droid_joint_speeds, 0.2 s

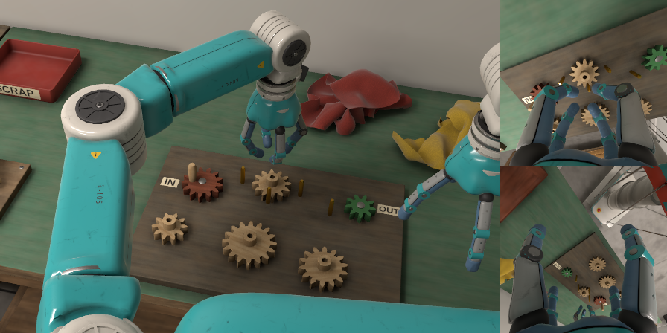R joints 100 51 -60 118 113 -99 3, 333 -118 243, 0 0 -100, 0 100 0, 126, tips 0 -73 123, 72 0 123, 0 72 123, -72 0 123. L joints 89 33 -71 66 -88 92 -21, 560 127 118, 0 -1 -100, 31 -95 0, 31, tips 0 26 122, 18 0 121, 0 -18 121, -18 0 121. Torso joints 428. Camera -208 138 843, 71 2 -71, 7 -100 4

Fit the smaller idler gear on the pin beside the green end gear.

[-0.01, 0.02, 0.01, 0.02, 0.00, 0.00, 0.00, 0.00, 0.000, 0.000, 0.000, 0.000, 0.000, 0.000, 0.000, 0.000, 0.000, 0.000, 0.000, 0.000, -0.02, -0.16, -0.04, -0.27, -0.07, -0.11, 0.08, 0.94, 0.000, -0.076, -0.038, -0.119, 0.000, -0.061, 0.000, 0.119, -0.061, 0.119, 0.000, -0.061, 0.000]
